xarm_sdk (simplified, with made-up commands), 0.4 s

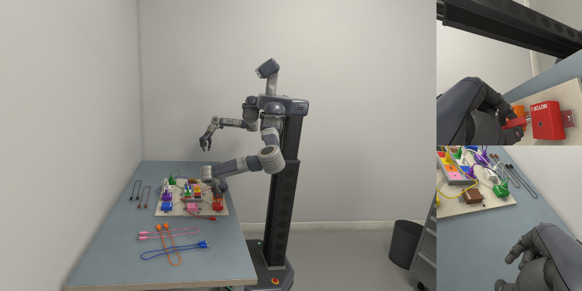R 360 -370 964, -8 11 -99, 82 57 0, 13, tips 15 27 124, 15 67 125, 6 44 74, -10 40 66, -21 39 60. L 340 215 888, 19 -48 -86, 89 46 -6, 0, tips 19 -36 124, 19 -59 126, 7 -45 62, -10 -43 56, -22 -42 51. Base. Camera 499 1340 1485, -13 -95 -27, -99 12 5
right.set_servo_cartesian([359.6, -369.6, 964.5, 179.9, -7.7, 125.0])
right.set_gripper_position(118)
right.move_thumb(15.2, 26.9, 124.4)
right.move_index(15.0, 67.0, 125.1)
right.move_middle(6.4, 43.6, 74.4)
right.move_ring(-9.7, 40.0, 65.8)
right.move_little(-21.4, 38.8, 59.7)
left.set_servo_cartesian([340.1, 214.7, 887.6, -175.8, 30.7, 119.3])
left.set_gripper_position(4)
left.move_thumb(19.3, -36.4, 124.4)
left.move_index(18.6, -58.5, 126.0)
left.move_middle(6.6, -45.3, 62.2)
left.move_ring(-10.5, -43.1, 55.7)
left.move_little(-22.1, -41.9, 50.9)
base.move(0.0, 0.0, 0.0)

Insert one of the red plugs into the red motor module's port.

right.set_servo_cartesian([360.0, -370.5, 963.9, 179.9, -7.8, 125.0])
right.move_thumb(15.4, 26.5, 124.1)
right.move_index(14.9, 66.6, 125.1)
right.move_middle(6.3, 42.9, 73.7)
right.move_ring(-9.8, 40.0, 65.7)
right.move_little(-21.1, 38.9, 59.2)
left.set_servo_cartesian([339.5, 168.4, 876.3, -179.6, 20.5, 110.1])
left.set_gripper_position(0)
left.move_thumb(19.1, -55.4, 117.4)
left.move_index(19.5, -39.0, 118.0)
left.move_ring(-10.7, -43.5, 55.5)
left.move_little(-21.7, -41.8, 50.9)
base.move(0.1, -0.1, 0.0)
